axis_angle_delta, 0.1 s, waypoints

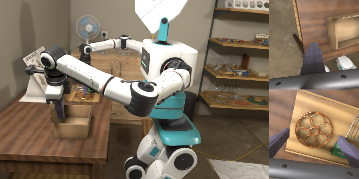R 446 -367 64, 0 0 -100, 12 -99 0, 128. L 501 274 187, -2 -34 -94, -5 -94 34, 0. Base. Camera 371 1118 604, -16 -93 -33, -99 14 9

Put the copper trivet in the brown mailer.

right position: 0.4 0.1 -4.0; rotation: -0.20 -0.76 -0.62 0.1
left position: 0.0 -0.1 -0.1; rotation: 0.96 0.24 0.15 0.3
base: 0.0 0.0 0.0
